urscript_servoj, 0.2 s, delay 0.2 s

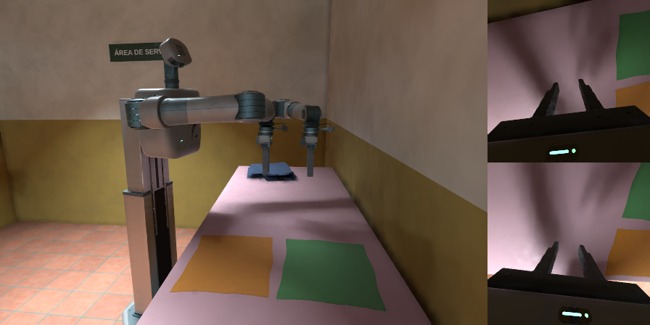R joints 94 0 -97 104 -88 85 -88, 459 114 1029, 1 -4 -100, 20 -98 5, 51. L joints 88 32 -90 93 -91 86 -108, 652 153 1027, 1 -5 -100, 19 -98 5, 50. Torso joints 792. Base. Camera 867 -1177 1371, -36 91 -22, 93 37 -2
servoj([1.6397, -0.0003, -1.6901, 1.8177, -1.5354, 1.4844, -1.5291]) # right
rq_move(154) # right
servoj([1.5443, 0.5659, -1.5790, 1.6265, -1.5891, 1.5012, -1.8883]) # left
rq_move(154) # left
set_torso([0.792])
set_base([0.000, 0.000, 0.0000])

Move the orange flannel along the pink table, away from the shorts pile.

servoj([1.6403, -0.0023, -1.6900, 1.8179, -1.5354, 1.4850, -1.5273]) # right
servoj([1.5446, 0.5683, -1.5786, 1.6298, -1.5895, 1.5006, -1.8873]) # left
set_base([0.029, -0.118, -0.0515])
